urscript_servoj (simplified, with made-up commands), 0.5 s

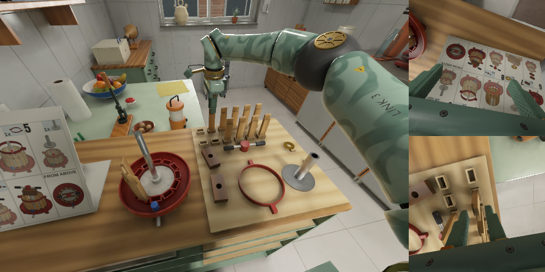R joints 116 15 -120 49 -91 98 -88, 648 -186 996, 0 0 -100, 100 -8 0, 28. L joints 153 76 -109 121 158 -131 94, 383 356 1142, 17 0 -99, 0 100 0, 110. Torso joints 278. Base. Head -16 43. Camera 171 -22 1318, 70 -20 -69, -27 -96 0
right: servoj([2.0331, 0.2649, -2.0947, 0.8622, -1.5898, 1.7183, -1.5286])
right: rq_move(190)
left: servoj([2.6653, 1.3224, -1.9032, 2.1174, 2.7635, -2.2886, 1.6415])
left: rq_move(0)
set_torso([0.278])
set_base([0.000, 0.000, 0.0000])
set_head([-0.2714, 0.7555])

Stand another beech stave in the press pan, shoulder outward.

right: servoj([2.0167, 0.2698, -2.0910, 0.8708, -1.5921, 1.6963, -1.5137])
set_base([0.000, 0.000, 0.0001])
